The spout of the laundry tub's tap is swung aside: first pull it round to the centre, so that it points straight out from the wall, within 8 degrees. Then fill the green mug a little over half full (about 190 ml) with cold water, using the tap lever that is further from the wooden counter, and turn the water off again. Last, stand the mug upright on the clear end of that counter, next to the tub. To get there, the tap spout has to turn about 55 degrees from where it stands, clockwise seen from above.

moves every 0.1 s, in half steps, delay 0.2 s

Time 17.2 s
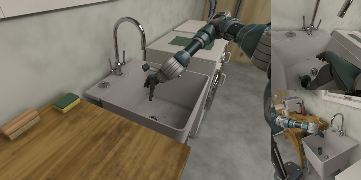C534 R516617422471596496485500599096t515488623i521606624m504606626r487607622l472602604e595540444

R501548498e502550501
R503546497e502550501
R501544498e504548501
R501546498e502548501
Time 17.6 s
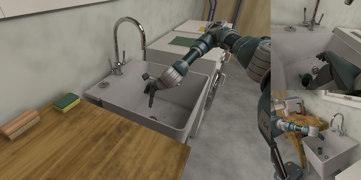C534 R516628422471596496485500599096t515488623i521606624m504606626r487607622l472602604e595550444

R501546498e502548501
R502546499e502548501
R502542499e504548499
R502546499e502548501
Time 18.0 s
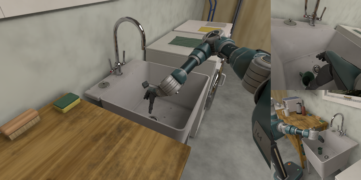C534 R516637422471596496485500599096t515488623i521606624m504606626r487607622l472602604e595560444

R501546498e502548501
R501546498e502550501
R501544498e504550501
R503538497e506548500
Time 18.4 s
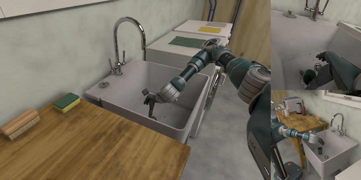C534 R516647422471596496485500599096t515488623i521606624m504606626r487607622l472602604e595570444

R501526498e508540500
R501514498e506524500
hold
hold
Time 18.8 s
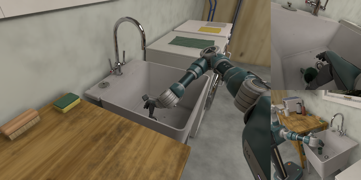C534 R516654422471596496485500599096t515488623i521606624m504606626r487607622l472602604e596579444

hold
R502500499
hold
R503512497
R502536494
R502556494
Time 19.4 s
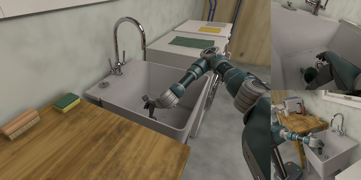C534 R516655422471596496485500599096t515488623i521606624m504606626r487607622l472602604e596580444

R502564494
R504564495
R503560497
R501556498
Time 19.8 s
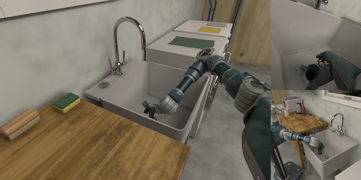C534 R516665422471596496485500599096t515488623i521606624m504606626r487607622l472602604e591582444

R501550498
R501538498
R503518497
hold
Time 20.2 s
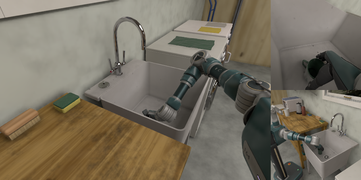C534 R516677421471596496485500599096t515488623i521606624m504606626r487607622l472602604e584585443

R502498499
Rt500507501i500495501m500495499r500495500l500495503
Rm500495499
Rt500507501i500495501m500495500r500495500l500495502
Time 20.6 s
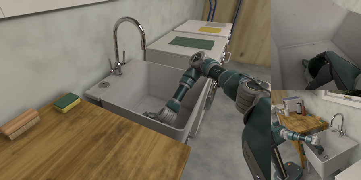C534 R517679421471596496485500599096t515488623i521606624m504606626r487607622l472602604e583586443

Rt500504501i500495500m500494501r500495500l500495502
Rt500498500i500499500m500494500r500495500l500495502
Ri500501500m500495500r500495500l500494501
Rt500498500m500495500r500495500
